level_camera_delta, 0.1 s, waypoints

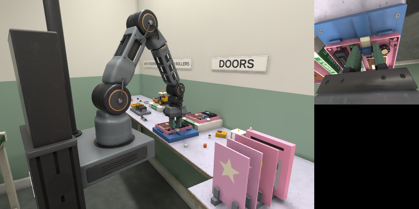R 89 324 884, 0 100 -1, -89 0 -46, 29. Base. Camera 385, -1 23 97, 100 2 0

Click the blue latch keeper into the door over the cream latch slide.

R500489499501500501494 B500500500
